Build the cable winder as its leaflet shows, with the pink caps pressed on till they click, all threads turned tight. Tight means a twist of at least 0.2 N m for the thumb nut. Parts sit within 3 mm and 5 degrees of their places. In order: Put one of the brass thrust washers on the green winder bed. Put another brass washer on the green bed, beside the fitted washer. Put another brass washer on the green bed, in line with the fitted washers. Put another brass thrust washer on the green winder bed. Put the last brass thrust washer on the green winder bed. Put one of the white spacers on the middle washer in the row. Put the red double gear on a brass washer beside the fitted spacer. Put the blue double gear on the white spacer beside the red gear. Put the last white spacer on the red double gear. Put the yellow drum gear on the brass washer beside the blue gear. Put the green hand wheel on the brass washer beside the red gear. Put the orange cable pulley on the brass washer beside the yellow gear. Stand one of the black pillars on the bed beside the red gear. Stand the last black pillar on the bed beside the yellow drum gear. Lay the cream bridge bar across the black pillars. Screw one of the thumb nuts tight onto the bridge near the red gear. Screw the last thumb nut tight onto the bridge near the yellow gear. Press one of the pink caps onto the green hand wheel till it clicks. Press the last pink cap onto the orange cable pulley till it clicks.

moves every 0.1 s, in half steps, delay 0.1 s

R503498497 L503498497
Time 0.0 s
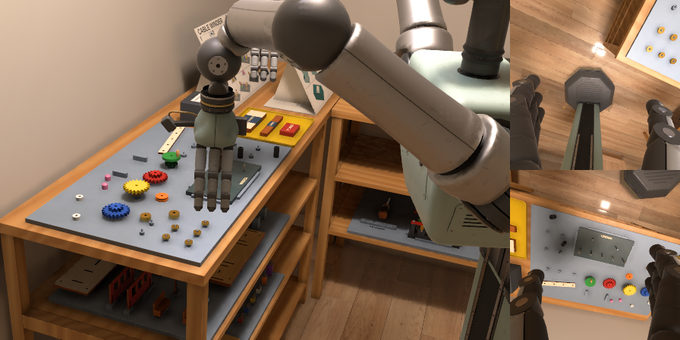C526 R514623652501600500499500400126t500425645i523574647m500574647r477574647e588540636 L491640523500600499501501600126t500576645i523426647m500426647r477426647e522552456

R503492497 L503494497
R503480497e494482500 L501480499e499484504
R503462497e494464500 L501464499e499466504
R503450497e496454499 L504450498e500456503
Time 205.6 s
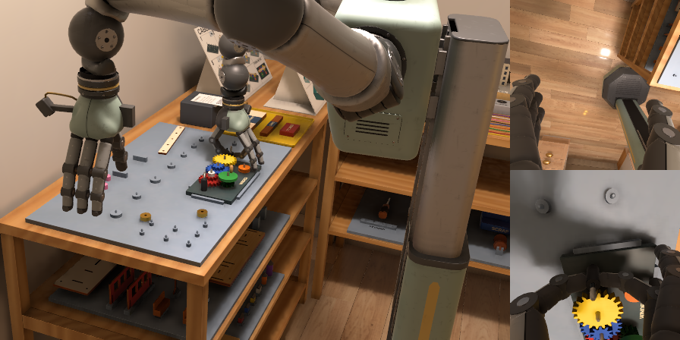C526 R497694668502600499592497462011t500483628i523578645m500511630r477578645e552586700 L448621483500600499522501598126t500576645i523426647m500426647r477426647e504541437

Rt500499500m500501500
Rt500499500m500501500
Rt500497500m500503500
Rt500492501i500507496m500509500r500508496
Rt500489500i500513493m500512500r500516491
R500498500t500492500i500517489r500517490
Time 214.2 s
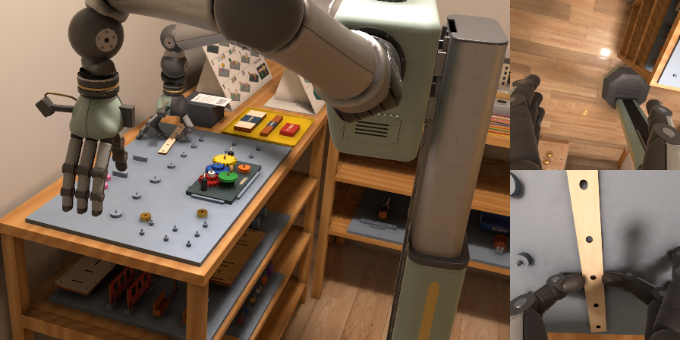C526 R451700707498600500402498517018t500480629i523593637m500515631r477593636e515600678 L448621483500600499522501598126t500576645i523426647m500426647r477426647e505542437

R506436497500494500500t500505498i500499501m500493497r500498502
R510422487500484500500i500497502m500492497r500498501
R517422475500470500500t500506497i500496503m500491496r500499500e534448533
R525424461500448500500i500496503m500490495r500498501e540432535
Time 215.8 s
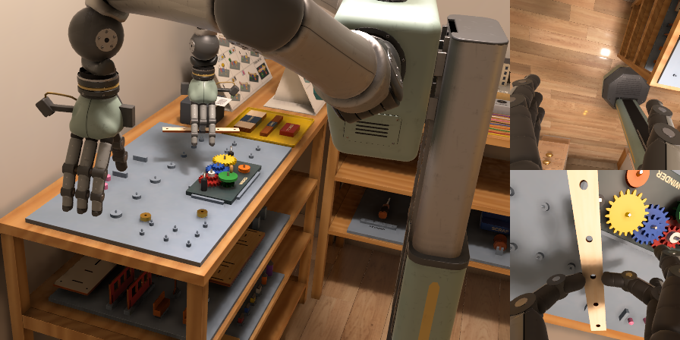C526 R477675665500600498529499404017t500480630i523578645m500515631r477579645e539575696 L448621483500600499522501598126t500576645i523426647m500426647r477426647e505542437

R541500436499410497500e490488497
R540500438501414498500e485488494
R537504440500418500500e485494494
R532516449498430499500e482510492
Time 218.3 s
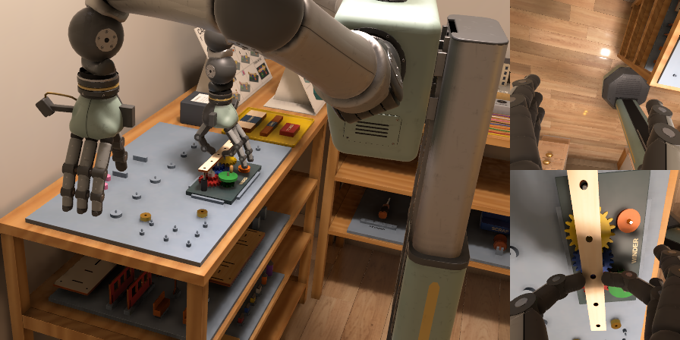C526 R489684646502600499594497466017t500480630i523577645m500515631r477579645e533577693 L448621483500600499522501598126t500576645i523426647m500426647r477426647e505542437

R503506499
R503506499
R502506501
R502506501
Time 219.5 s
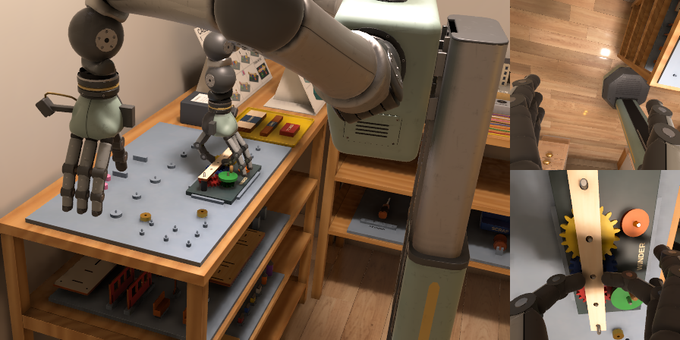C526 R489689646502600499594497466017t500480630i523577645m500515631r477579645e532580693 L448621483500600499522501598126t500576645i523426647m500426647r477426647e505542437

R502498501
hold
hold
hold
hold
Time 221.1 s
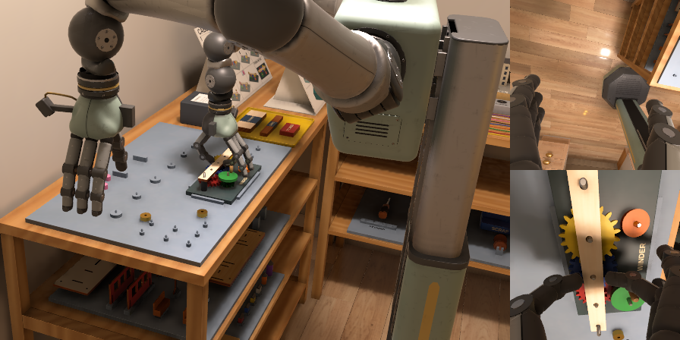C526 R489689646502600499594498466030t500475629i523585641m500522631r477586641e532581693 L448621483500600499522501598126t500576645i523426647m500426647r477426647e505542437

Rr500513491
Ri500509493r500511492
Ri500507494r500507494
Ri500506495r500505496
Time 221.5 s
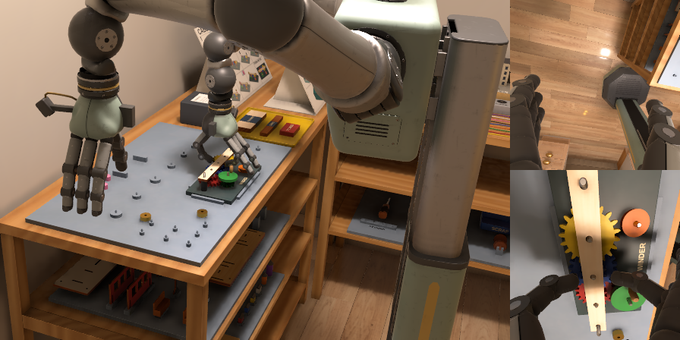C526 R489689646502600499594497466036t500473629i523598633m500526631r477600632e532581693 L448621483500600499522501598126t500576645i523426647m500426647r477426647e505542437

R502496501i500504497
R502492501
R503486499i500501500
R503468499
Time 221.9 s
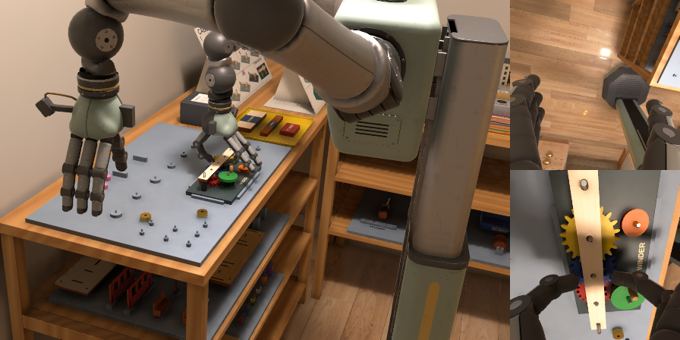C526 R489688646502600499594498466036t500472629i523602629m500526631r477603629e533580693 L448621483500600499522501598126t500576645i523426647m500426647r477426647e505542437

R502454501
R502452501
R503460499
R501474498
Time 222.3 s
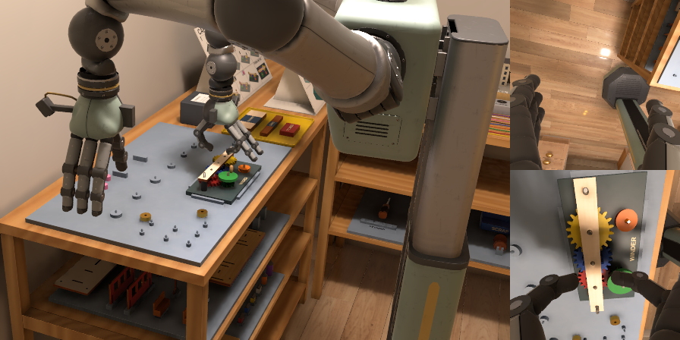C526 R489679646502600499594498466036t500472629i523603629m500526631r477603629e535576694 L448621483500600499522501598126t500576645i523426647m500426647r477426647e505542437

R503490499
hold
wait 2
Rt500499502m500501502
Rt500490510m500512510
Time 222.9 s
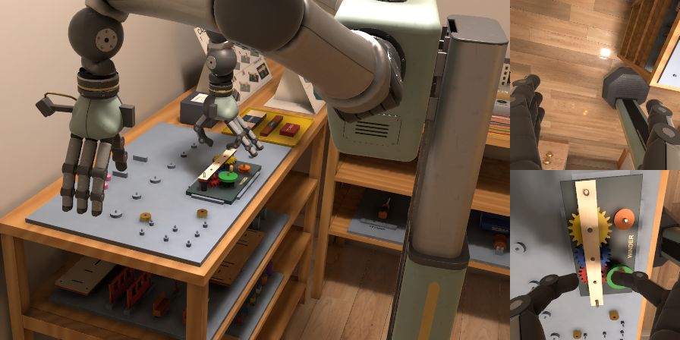C526 R489678646502600499594498466036t500472629i523603629m500526631r477603629e535575694 L448621483500600499522501598126t500576645i523426647m500426647r477426647e505542437

Rt500473517m500529516
Rt500458514m500537514
Rt500463508m500532507
Rt500475501m500523500
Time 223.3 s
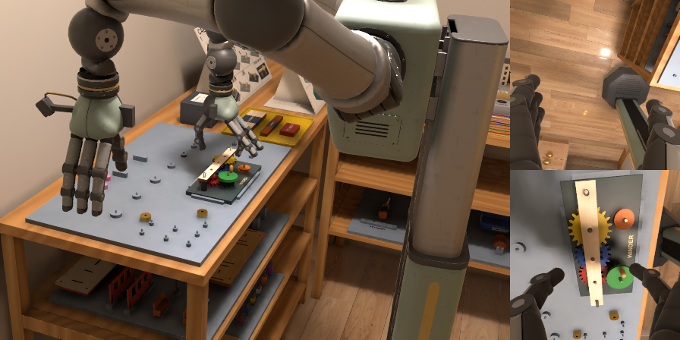C526 R489678646502600499594498466107t500437647i523603629m500562648r477603629e535575694 L448621483500600499522501598126t500576645i523426647m500426647r477426647e505542437

Rt500487498
hold
hold
R499498497500498500500t500502500m500496500
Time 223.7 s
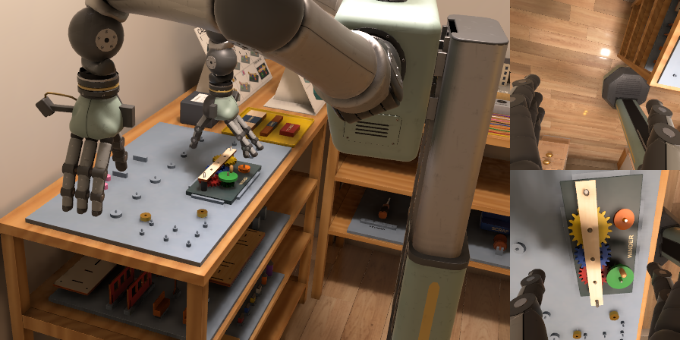C526 R489678646502600499594498466126t500425645i523603629m500574647r477603629e535575694 L448621483500600499522501598126t500576645i523426647m500426647r477426647e505542437

R496498491500494500500t500506500m500492500
R487500479500486500500t500510500m500490500
R477500464500476500500t500511499m500489499
R467498446500466500500t500509499m500489499
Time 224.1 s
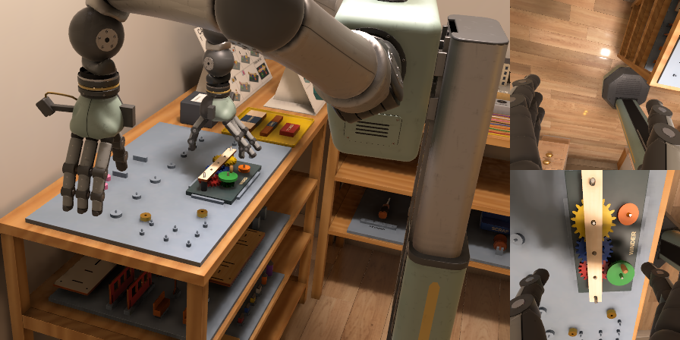C526 R487678643503600499596497474115t500433646i523603629m500565647r477603629e532575693 L448621483500600499522501598126t500576645i523426647m500426647r477426647e505542437

R457498434500458500500t500508500m500489500e427486451
R453498429500452500500t500506500m500489500
R450498427500450500500t500506500m500489501
R452498426500450500500t500507499m500488500
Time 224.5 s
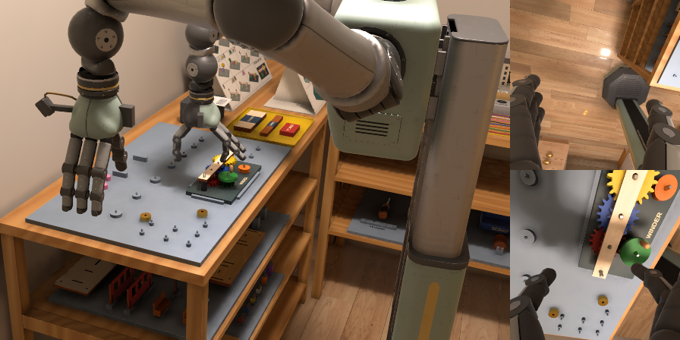C526 R475678627503600501599497511090t500442645i523603629m500550647r477603629e514573679 L448621483500600499522501598126t500576645i523426647m500426647r477426647e505541437

R454498427500452500500t500508499m500488500
R453498429500452500500t500508500m500488500
R451500428500452500500t500509500m500489500
R451506428500452500500t500509500m500488500
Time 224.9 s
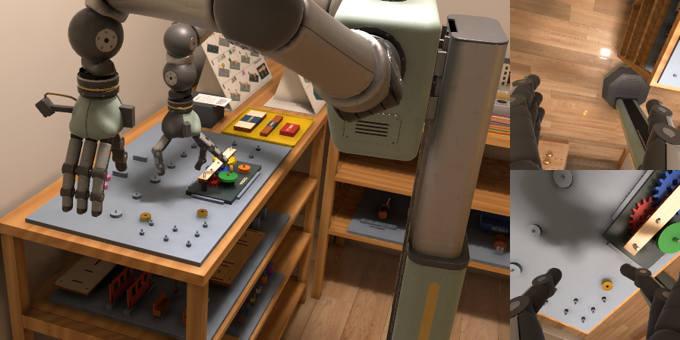C526 R465678611504600502589496546069t500450645i523603629m500537647r477603629e501573664 L448621483500600499522501598126t500576645i523426647m500426647r477426647e505541437

R452516426499450502500t500509500m500489500
R454530432499452502500t500509500m500495500e458512416
R456544436500456500500t500509500m500496500e461520411
R463546444502462501500t500510500
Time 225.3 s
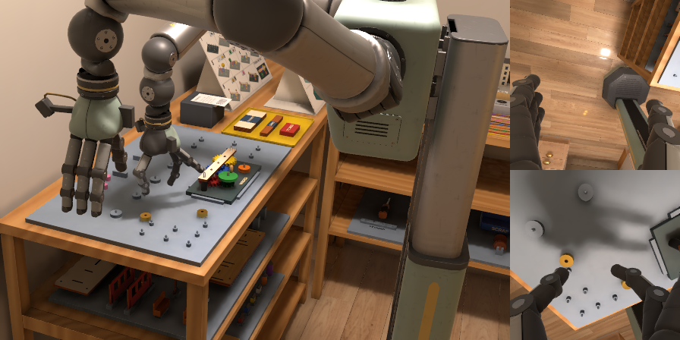C526 R454684595504600503567495574051t500460645i523603629m500528647r477603629e491575645 L448621483500600499522501598126t500576645i523426647m500426647r477426647e505542437

R473540459501470503500t500511500
R484528475499482502500t500501499m500497499
R494514490499492502500t500505499i500498502m500491498r500499501
Rt500502500i500500499m500500499r500500499
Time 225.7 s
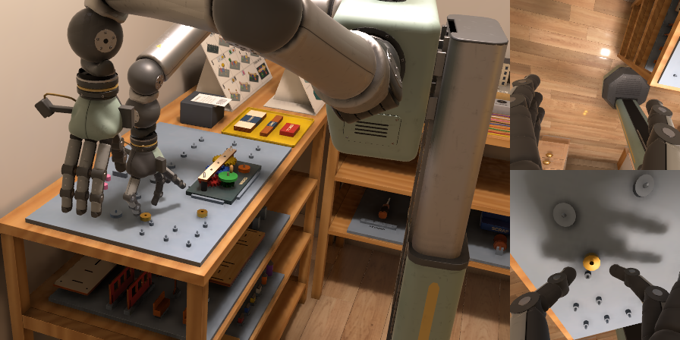C526 R450691589503600504555495584040t500466645i523602629m500524646r477602629e489579635 L448621483500600499522501598126t500576645i523426647m500426647r477426647e505541437

R502500501t500505500m500502500
Rt500504500
Rt500502500i500502498m500498500r500502498
Rm500501501
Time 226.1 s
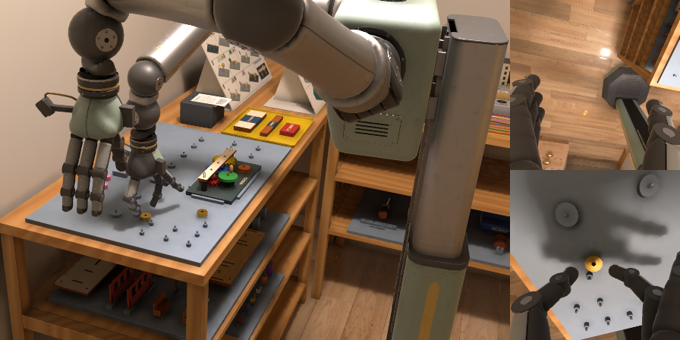C526 R450691588502600504555496584037t500470645i523599632m500525646r477599632e489580635 L448621483500600499522501598126t500576645i523426647m500426647r477426647e505541437

R501502503t500502500m500499500
R501506503t500507499i500502498m500492498r500502498
R501508503t500502500i500504496m500502500r500504496
R501508503m500503501
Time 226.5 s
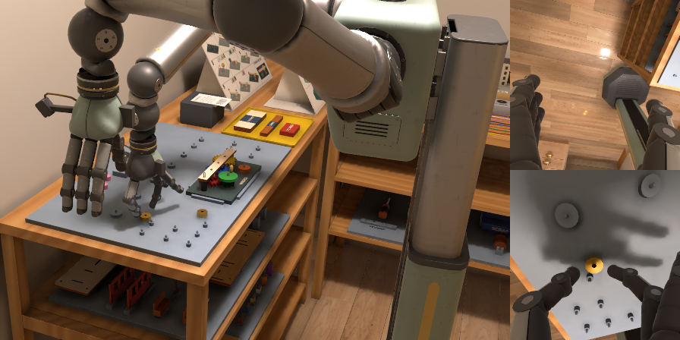C526 R449693589502600504555496584029t500474644i523598633m500521645r477598633e488581635 L448621483500600499522501598126t500576645i523426647m500426647r477426647e505541437

R502508501i500504496r500504496
R503508502
R503508502
R502508501
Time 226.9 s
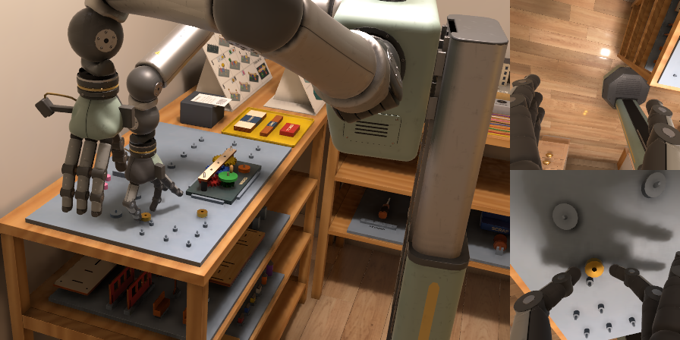C526 R449695589502600504555496584035t500473645i523598633m500526647r477598633e488582634 L448621483500600499522501598126t500576645i523426647m500426647r477426647e505541437

R502508501
R502508501i500504496r500504496
R502508501
R502508501
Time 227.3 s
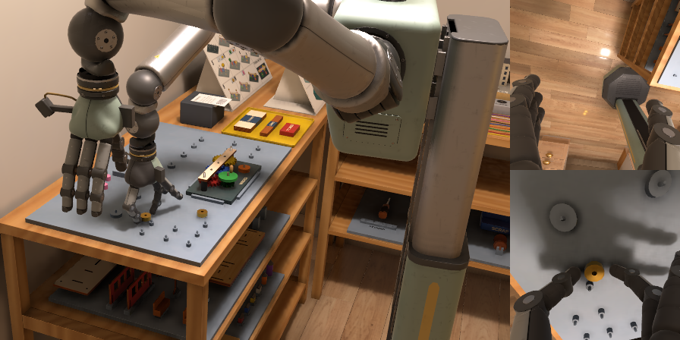C526 R449697589502600504555496584035t500473645i523598633m500526647r477598633e488583634 L448621483500600499522501598126t500576645i523426647m500426647r477426647e505541437

R503498502r500506494
Rt500498501i500504496
hold
Rr500504496
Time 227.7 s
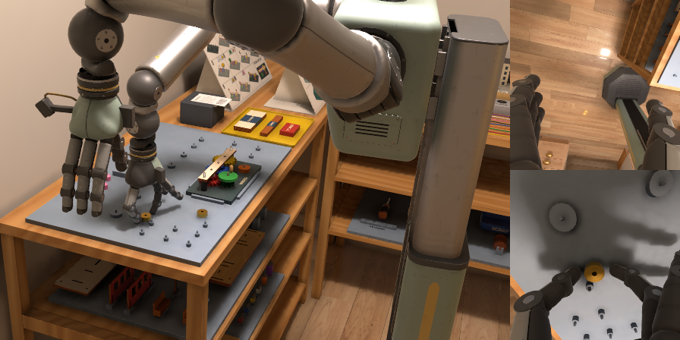C526 R449697589502600504555496584036t500473645i523598634m500526647r477599633e488583634 L448621483500600499522501598126t500576645i523426647m500426647r477426647e505541437

hold
Ri500504496
Rt500501500i500505496m500498500
Rt500505500m500495500
Rr500504496
Ri500503497m500495500
Rt500505500m500495500
